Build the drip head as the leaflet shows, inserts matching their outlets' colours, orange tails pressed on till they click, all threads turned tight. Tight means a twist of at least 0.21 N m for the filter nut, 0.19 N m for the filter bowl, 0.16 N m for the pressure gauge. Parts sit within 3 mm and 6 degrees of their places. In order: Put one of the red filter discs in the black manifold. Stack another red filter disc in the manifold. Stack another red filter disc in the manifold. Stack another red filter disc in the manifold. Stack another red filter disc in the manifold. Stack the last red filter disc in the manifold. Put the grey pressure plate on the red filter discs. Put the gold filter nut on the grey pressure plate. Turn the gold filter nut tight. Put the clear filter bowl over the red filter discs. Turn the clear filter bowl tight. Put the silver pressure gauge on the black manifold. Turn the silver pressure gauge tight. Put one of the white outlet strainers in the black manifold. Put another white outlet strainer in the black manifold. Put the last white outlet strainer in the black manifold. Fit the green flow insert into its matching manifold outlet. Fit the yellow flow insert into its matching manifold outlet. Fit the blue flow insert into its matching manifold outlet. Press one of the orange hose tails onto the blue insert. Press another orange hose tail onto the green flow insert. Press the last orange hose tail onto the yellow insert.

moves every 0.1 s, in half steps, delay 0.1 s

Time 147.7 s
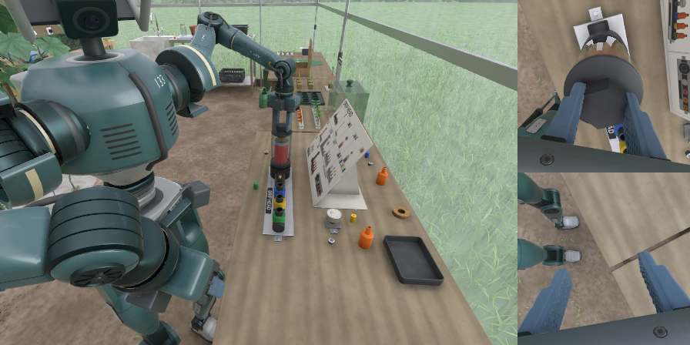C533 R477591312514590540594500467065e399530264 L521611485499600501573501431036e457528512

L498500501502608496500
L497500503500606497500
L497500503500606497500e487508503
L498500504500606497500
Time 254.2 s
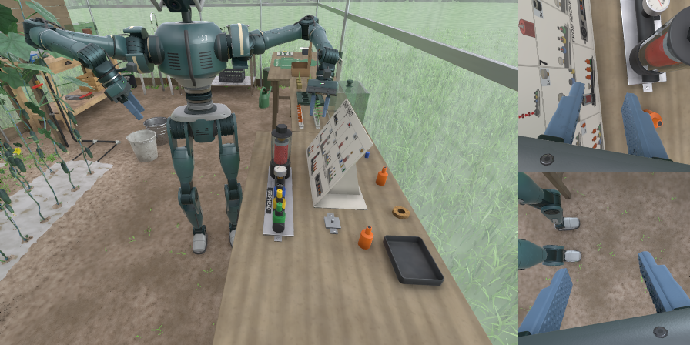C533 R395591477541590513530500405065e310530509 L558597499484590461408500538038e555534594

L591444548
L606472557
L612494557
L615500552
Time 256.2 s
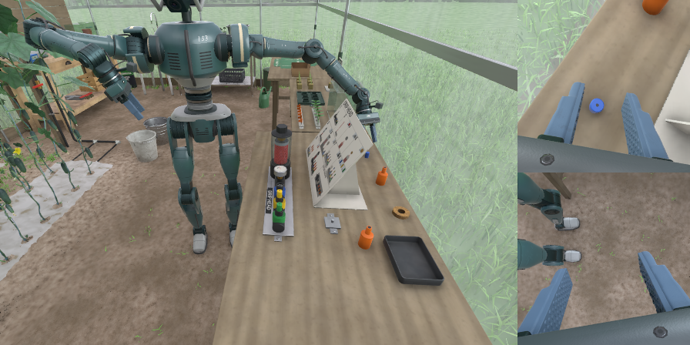C533 R396591477541590513530500405065e310530509 L624648522518578440404500471038e559558578

L500512500
hold
hold
hold
hold
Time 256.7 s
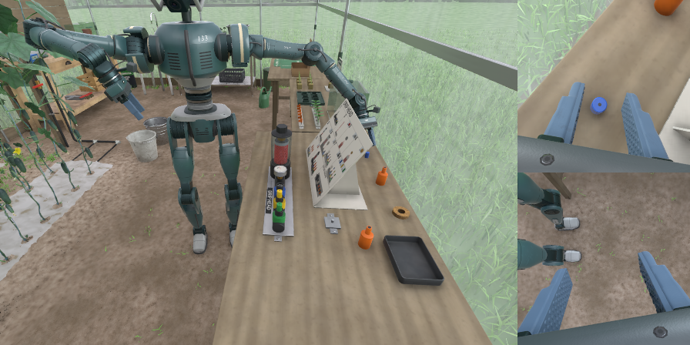C533 R396591477541590513530500405065e310530509 L624651522521576439406500466038e559560578

hold
L500498497
hold
L500498500
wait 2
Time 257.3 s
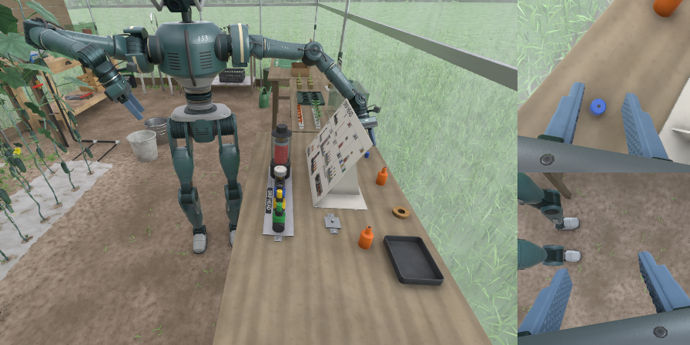C533 R396591477541590513530500405065e310530509 L624650521521576439406500466038e559560578

L498522501
L498542501502500499493
L498550501
L501542502
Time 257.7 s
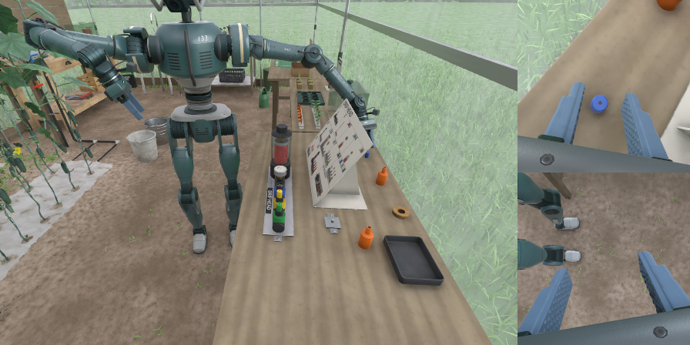C533 R395591477541590513530500405065e310530509 L624655522522577439406500467034e559564576

L500526500
hold
hold
L500498500500498500477
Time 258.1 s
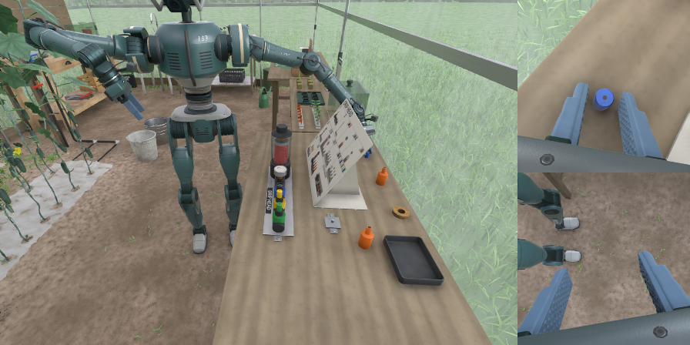C533 R396591477541590513530500405065e310530509 L624661522522577440406500467031e558570574

L500500500
L500500500500500500500
hold
hold
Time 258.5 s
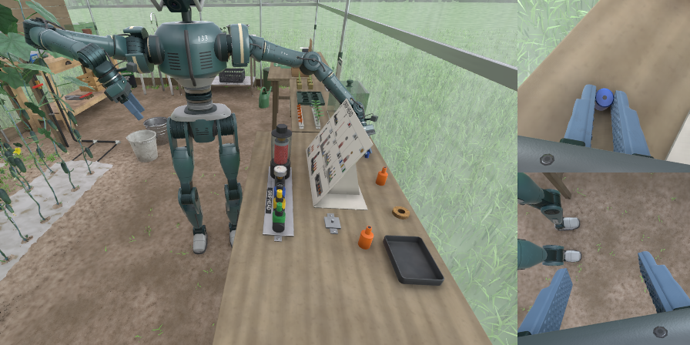C533 R396591477541590513530500405065e310530509 L624661522522577440406500466016e558570574

hold
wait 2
L500472500500508500500
L497440500500516500500
L493406498500532500500
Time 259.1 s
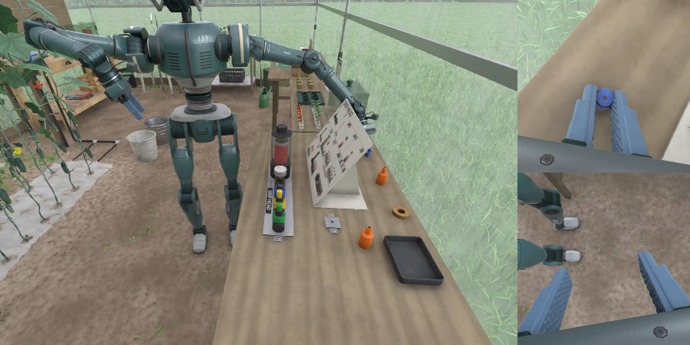C533 R396591477541590513530500405065e310530509 L624654522519577439404501471015e559565576

L485386495500546500500
L481374493500554500500
L475376490500554500500
L473376486500554500500
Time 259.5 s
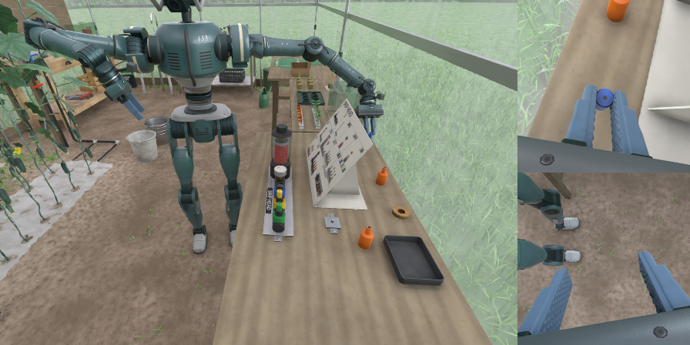C533 R396591477541590513530500405065e310530509 L621632520499577436400501503015e560555579

L467380483500554500500
L462388480498552501500
L454400474500550503500
L442410463501550502500
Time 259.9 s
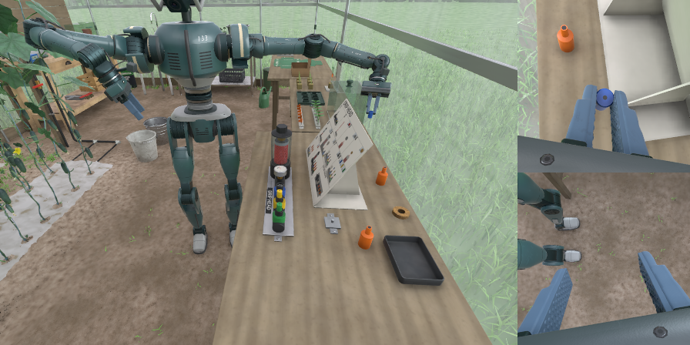C533 R396591477541590513530500405065e310530509 L613604515471576442411500545015e560553576

L429418450500552500500
L418432444500548500500
L410444437500540500500e501496483
L405454434500524500500e502490509
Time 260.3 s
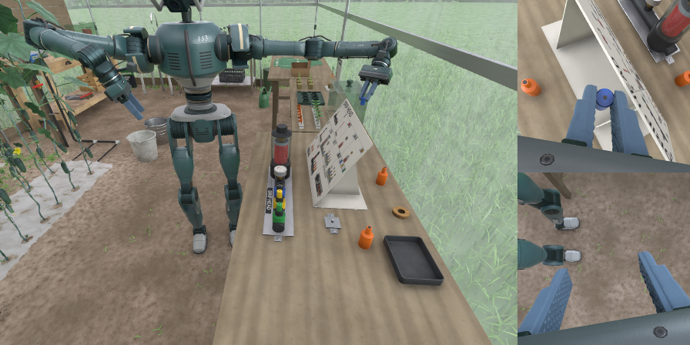C533 R396591476541590513530500405065e310530509 L595588502453576456432501573015e560554570

L399464434e499486524
L396480436501502502500
L393492436
L390506436
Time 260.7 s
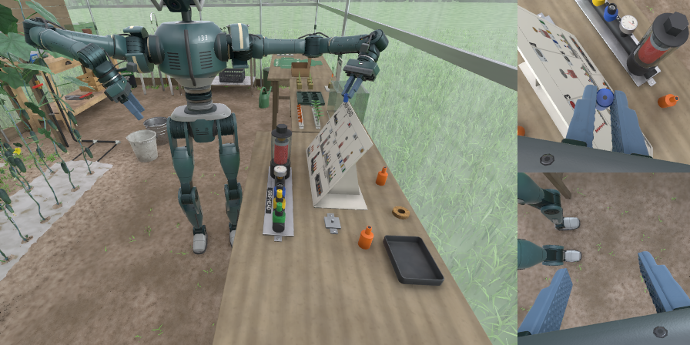C533 R396591477541590513530500405065e310530509 L576583490452577459435500576015e560552574

L393516436
L398528432
L405538429e501520465
L412550425e498524452
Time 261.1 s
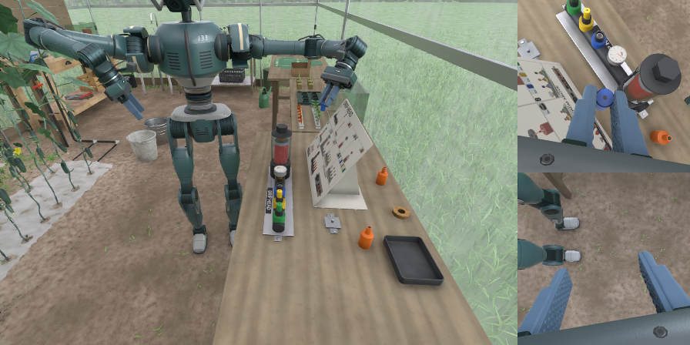C533 R396591477541590513530500405065e310530509 L550588474451577458435500576015e560555570

L417556421
L424566423
L431574425500498500500
L442584431
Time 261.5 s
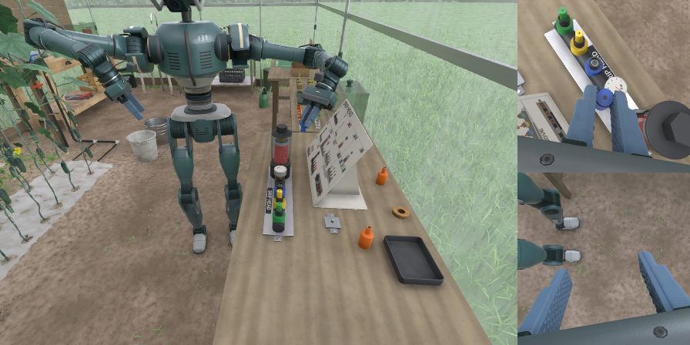C533 R396591477541590513530500405065e310530509 L535600460451577458435500576015e559560560

L448596439
L460606453
L473608468
L487594482
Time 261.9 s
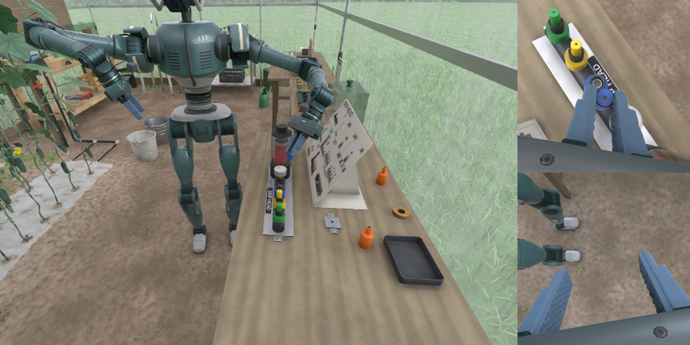C533 R396591477541590513530500405065e310530509 L523624447451576458435500576015e552573545

L496570493
L499538498
hold
hold
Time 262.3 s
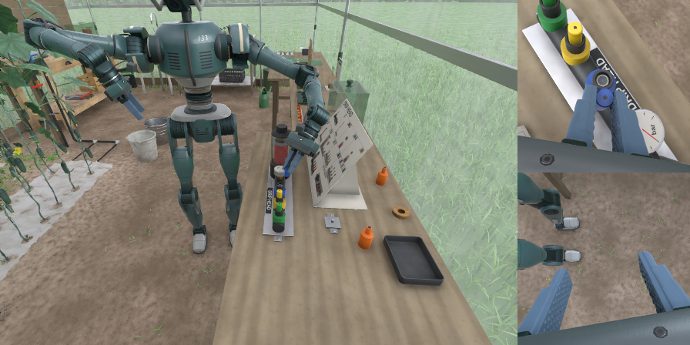C533 R396591477541590513530500405065e310530509 L522633446451576458435500576015e550577544

hold
hold
L486508486501500502500
L471516472
L468522472
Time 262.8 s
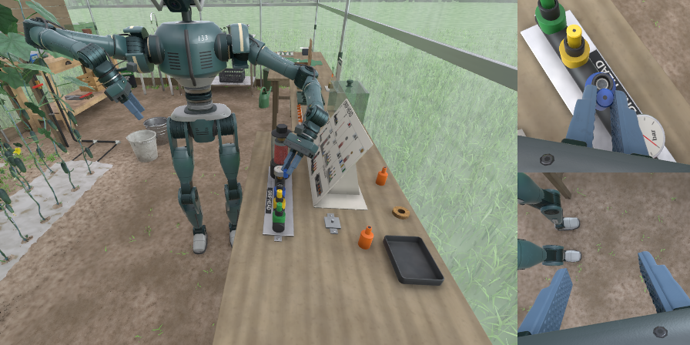C533 R396591477541590513530500405065e310530509 L520635444451576458435499576015e549578542

L479522481
L489524491
L497524497
L500522500
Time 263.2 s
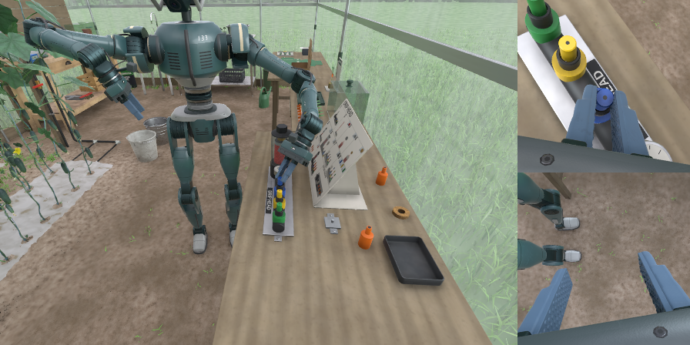C533 R396591477541590513530500405065e310530509 L516639441451576458435499576015e546581538

L500520500
L501520502
hold
hold
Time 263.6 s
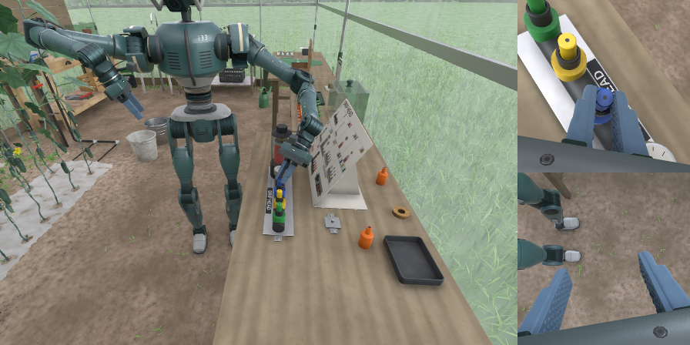C533 R395591477541590513530500405065e310530509 L516640441450575457435500576016e545582537

hold
L501510502
L501502502503500497514
L501500502
hold
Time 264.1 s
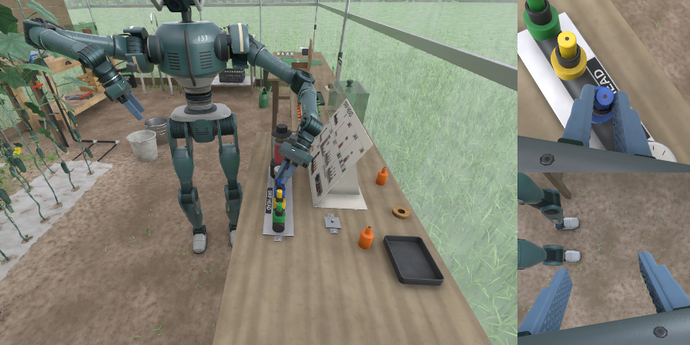C533 R396591476541590513530500405065e310530509 L516641441451576458435499576028e545582537

hold
L500494500
L500474500
L505452503502502499500
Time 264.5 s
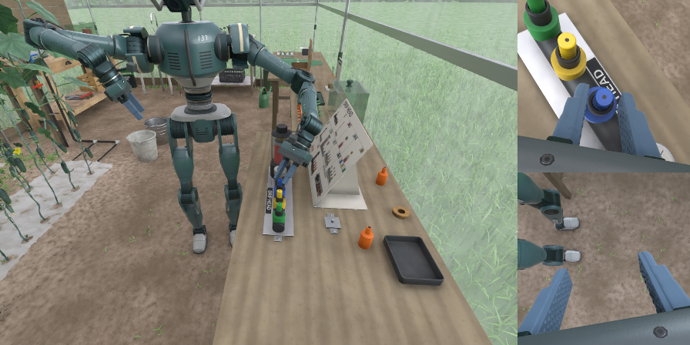C533 R396591476541590513530500405065e310530509 L516638441451576458435500576029e546580538

L528448521506508492500
L555460540511516485529
L580482560514520483500
L595500577514522480500
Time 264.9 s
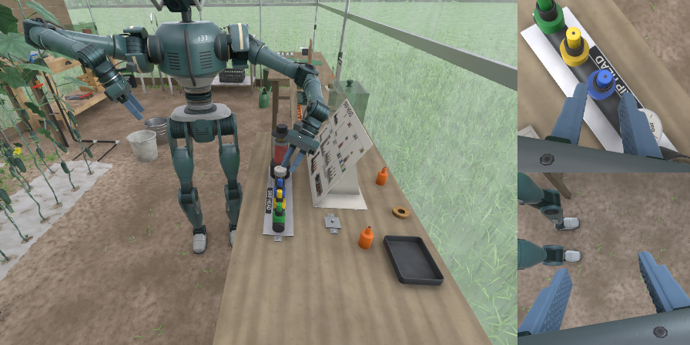C533 R395591477541590513530500405065e310530509 L527630449455583468443500582040e550574541

L589508595513524478500
L574508608515524477500
L550510620513522476500
L528510626513522476500
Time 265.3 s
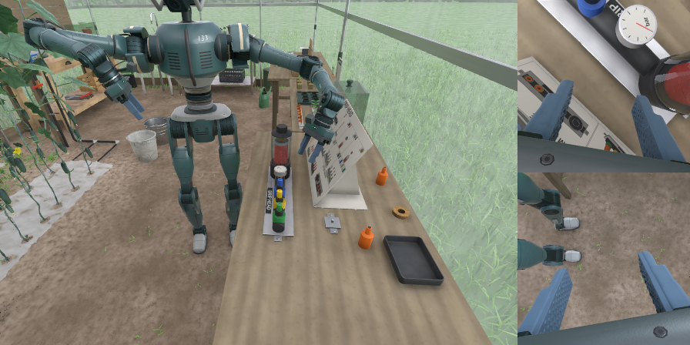C533 R396591477541590513530500405065e310530509 L544631471466593484458500591058e556567555

L503510626512524477500
L484512624510524475500
L461516617509522474500
L443516609508522475500
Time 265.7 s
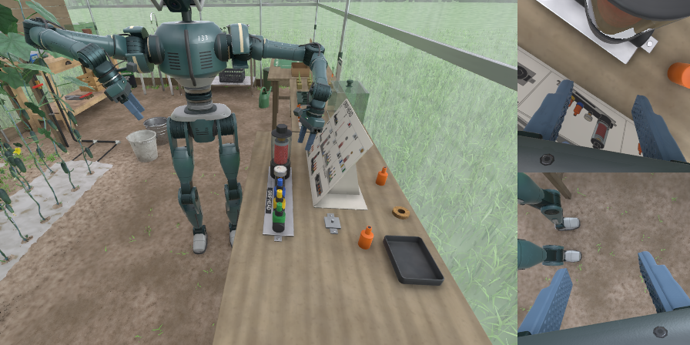C533 R396591477541590513530500405065e310530509 L543633495480598494472500596058e560560569

L431518601506524476500
L430522591506522476500
L442526568503516482500
L460526545501510489500
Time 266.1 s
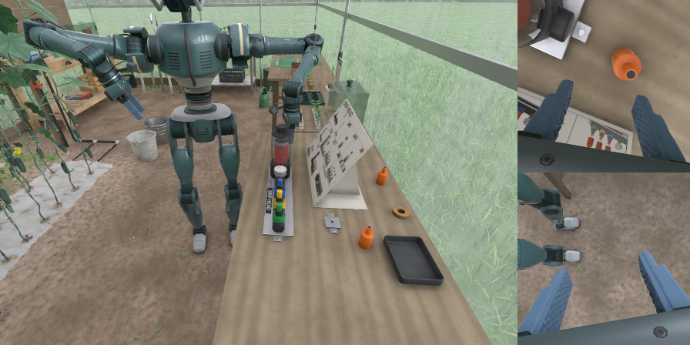C533 R395591477541590513530500405065e310530509 L529637516498600500488500599058e560552579

L480518522502504496500
hold
hold
L500500500
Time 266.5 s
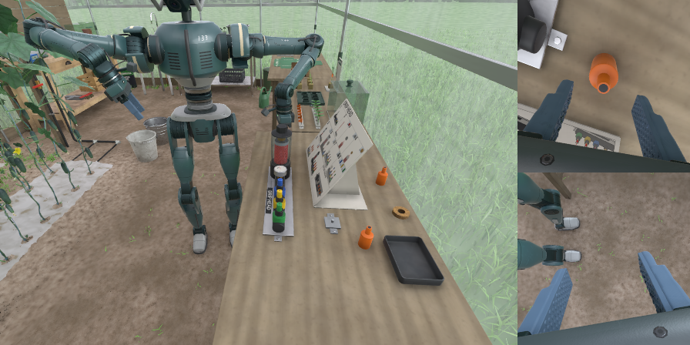C533 R396591477541590513530500405065e310530509 L525640521501600500491500600058e560553579

hold
hold
hold
L501502502
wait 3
L500524500
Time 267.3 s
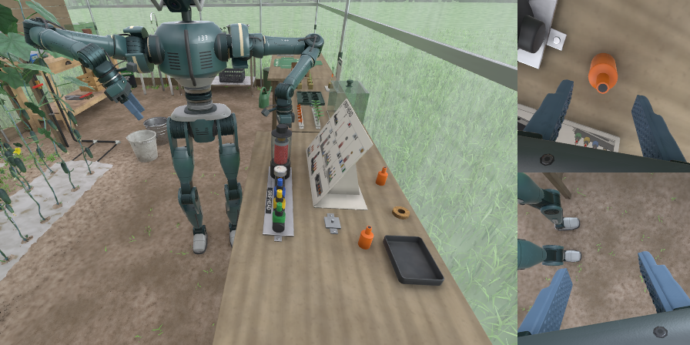C533 R396591477541590513530500405065e310530509 L525641521501600500491500600058e560552579

L499548498500500500491
L499558498
L500556497
L500554500
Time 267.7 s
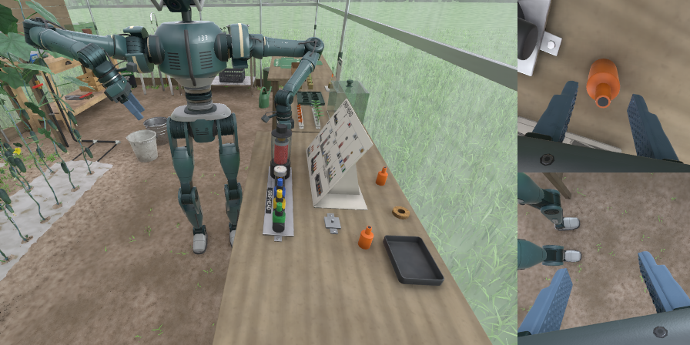C533 R396591477541590513530500405065e310530509 L525650521501600500491500600049e560558575

L500546500
L500526500
L500508500
hold
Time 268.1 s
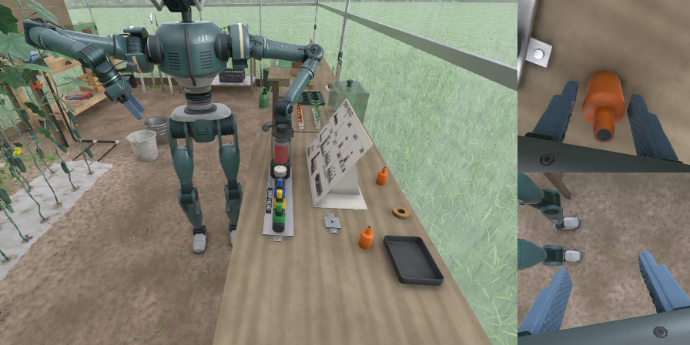C533 R396591477541590513530500405065e310530509 L525658521501600500491500600049e559562573

L500500500500500500475
hold
hold
hold
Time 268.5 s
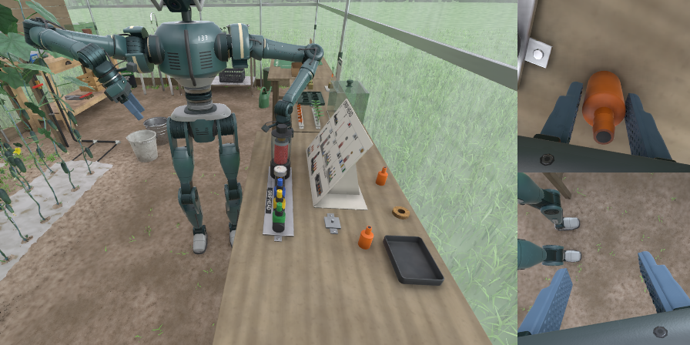C533 R396591477541590513530500405065e310530509 L525658521501600500491500600036e559562573

hold
hold
L500474500
L502444499
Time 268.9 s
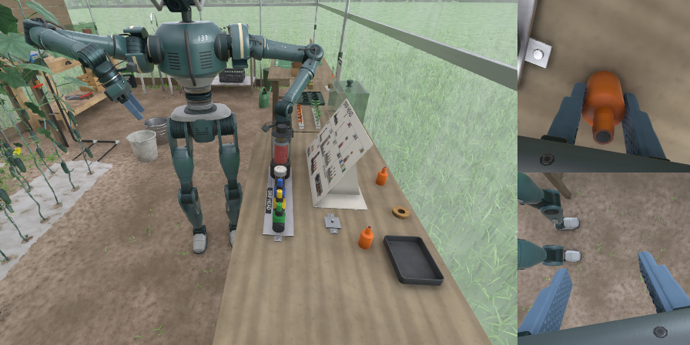C533 R396591477541590513530500405065e310530509 L525657521501600500491500600035e559561574

L506414492
L513398481
L527402464
L543416445
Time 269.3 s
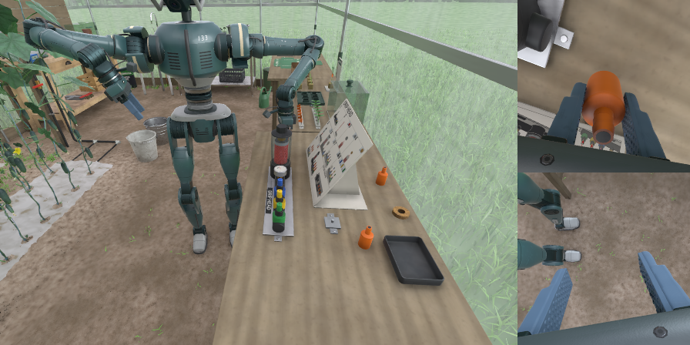C533 R395591477541590513530500405065e310530509 L528636516501600500491500600035e560553578

L557446425500498503500
L565474410
L566490402500496500500e500538435
L557496397
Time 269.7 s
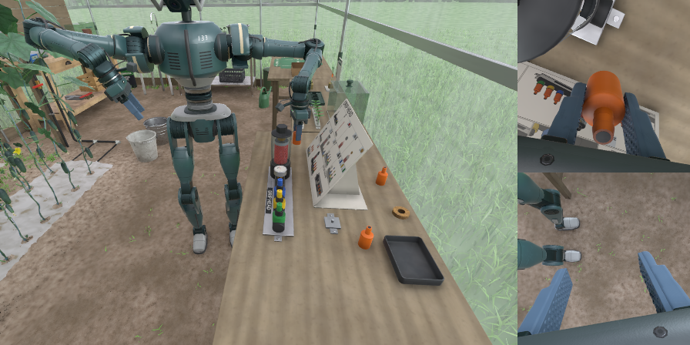C533 R396591477541590513530500405065e310530509 L540629501500600500490500599035e560556573

L537498389499496498500
L513502386499496498500
L484502385499496498500
L458500392499496498500
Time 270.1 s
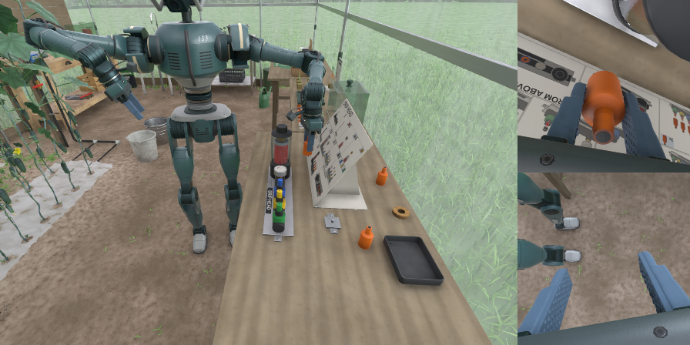C533 R396591477541590513530500405065e310530509 L544629474499600501487499599035e555567548

L440496399499496498500
L428496403500496500500
L425496409498496501500
L426494416497496500500
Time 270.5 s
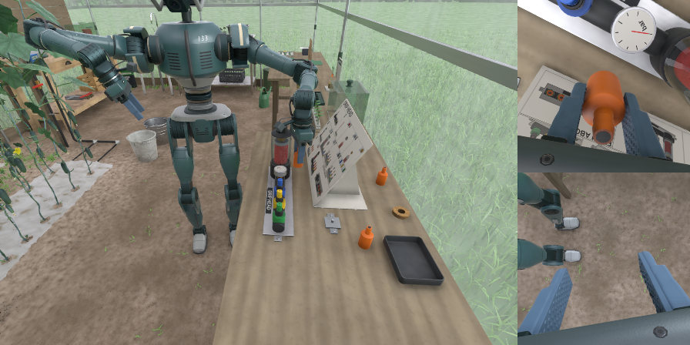C533 R396591477541590513530500405065e310530509 L530628453499600501484499599035e543571527

L440494433499496498500
L457496453
L479498476
L494500492
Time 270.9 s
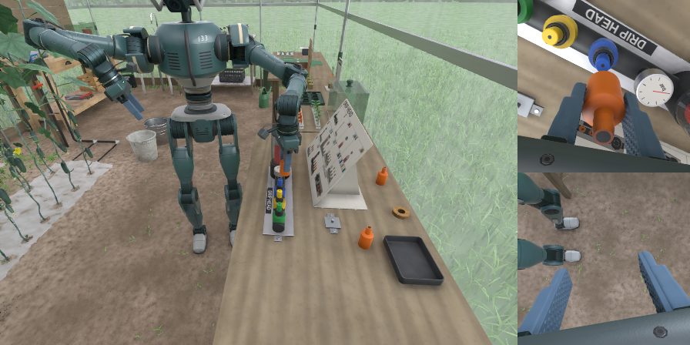C533 R395591476541590513530500405065e310530509 L520627442500600500482500598035e533571516

hold
hold
L490516498
L480530496
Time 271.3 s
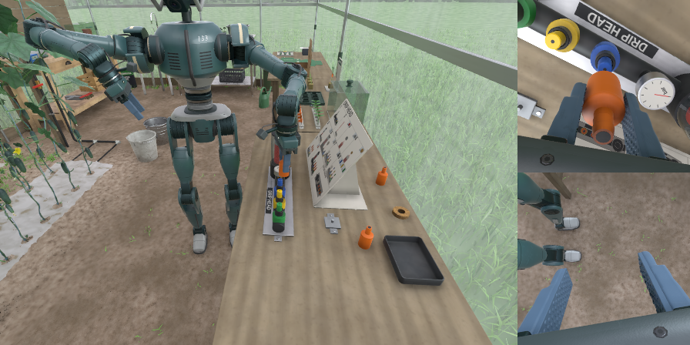C533 R396591477541590513530500405065e310530509 L520627442500600500482500598035e533571516

L485540497
L496542498
L502538499
L500530500
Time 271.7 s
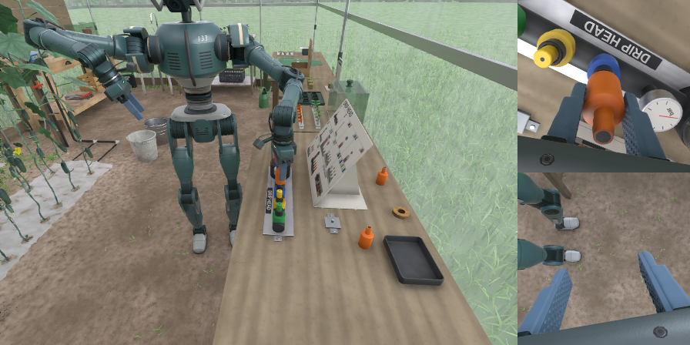C533 R396591477541590513530500405065e310530509 L517636441500600500482500598035e531574515

L498524501
L500524500
L502524499
L500524500
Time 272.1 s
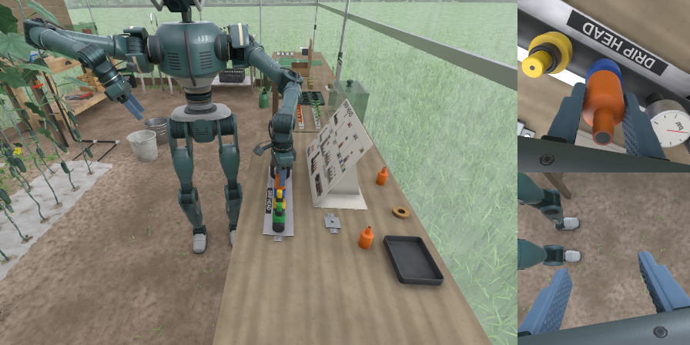C533 R396591477541590513530500405065e310530509 L517641441500600500482500598035e530576515

L501524502
L501532502
L501532502
hold
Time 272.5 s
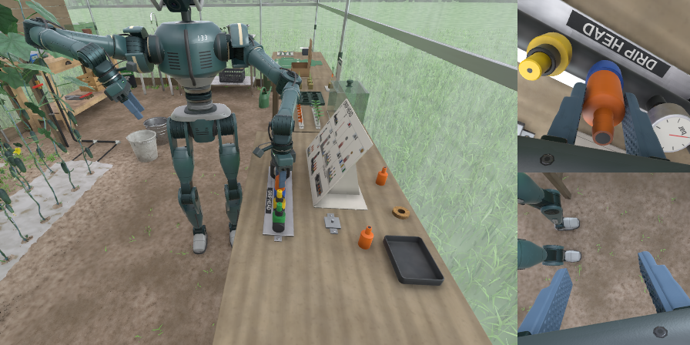C533 R395590477541590513530499405065e310530509 L517642441500600499482501598035e529577515

hold
L501536502
L501538502
L503538500
hold
